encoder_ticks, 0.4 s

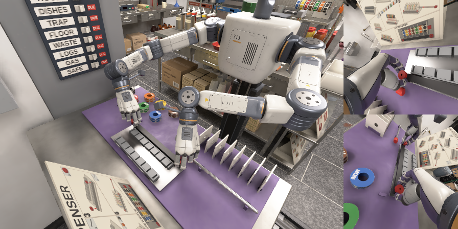R joints 69 34 -64 65 97 -71 -54, 650 -172 61, 0 -1 -100, 24 97 -1, 22, tips 15 28 124, 24 66 125, 6 66 125, -10 40 62, -21 39 56. L joints 79 19 -87 80 44 -96 101, 651 108 62, -1 0 -100, -75 -66 0, 22, tips 16 -28 124, 24 -64 125, 6 -64 125, -10 -40 64, -21 -39 58. Torso joints 715. Base. Camera 930 323 568, -55 -53 -65, -71 70 4
2833,2433,1317,2785,3156,1235,1435,22,15,28,124,24,66,125,6,66,125,-10,40,62,-21,39,56,2949,2269,1056,2961,2550,960,3200,22,16,-28,124,24,-64,125,6,-64,125,-10,-40,64,-21,-39,58,715,0,0,2048

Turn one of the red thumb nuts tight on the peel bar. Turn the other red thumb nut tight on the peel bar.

2814,2523,1256,3035,2806,1396,2163,7,17,45,119,23,58,123,5,57,122,-10,40,58,-21,40,53,2959,2411,1031,3071,2601,1288,2783,7,16,-49,118,23,-56,123,6,-55,121,-10,-40,59,-21,-39,54,717,0,0,2048
